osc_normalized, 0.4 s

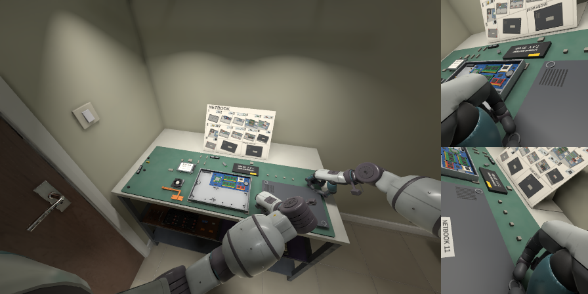R 692 -347 24, -5 6 -100, 66 75 1, 5, tips 24 40 133, 27 75 135, 9 56 78. L 522 -99 24, 7 -4 -100, -67 -75 -2, 5, tips 24 -40 133, 27 -74 135, 9 -56 78. Base. Head 13 41. Camera 130 19 722, 74 17 -65, 22 -98 0

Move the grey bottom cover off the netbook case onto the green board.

[-0.002, 0.002, 0.093, 0.000, 0.000, 0.000, 0.80, 0.001, -0.015, -0.002, -0.006, 0.023, -0.002, 0.000, -0.006, 0.038, -0.002, -0.006, 0.085, 0.000, 0.000, 0.000, 0.81, 0.000, 0.014, -0.002, -0.006, -0.028, -0.001, 0.000, 0.006, 0.044, 0.000, 0.000, 0.000, 0.000, 0.000]
